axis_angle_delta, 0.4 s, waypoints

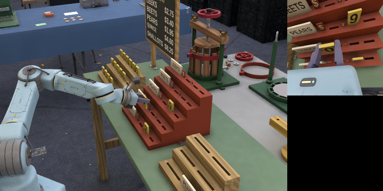R 604 -234 146, 71 -60 -37, -65 -76 0, 33. Base. Camera -555 -861 893, 77 42 -48, 47 -88 -3

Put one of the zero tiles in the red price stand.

position: -5.0 -8.4 -0.6; rotation: 0.70 0.42 -0.58 0.1; gripper: 0.0
base: 0.0 0.0 0.0
